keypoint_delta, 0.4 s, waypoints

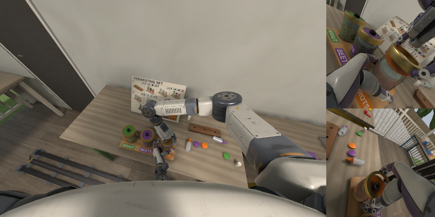R 25 611 262, 0 100 0, 72 0 -69, 82, tips 15 -2 125, 24 96 126, 6 95 125, -10 42 56, -22 42 51. L 20 706 254, 56 34 75, 80 0 -60, 96, tips 15 11 123, 24 -105 125, 6 -105 125, -10 -40 66, -22 -40 59. Base. Head 0 52. Camera 769, 0 79 62, 100 0 0

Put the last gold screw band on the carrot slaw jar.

R503502497506498493487502516t500515501i499493501m500491500r500500501l500500500 L501500500500500500500500500t500500500r500500500l500500500 B500500500
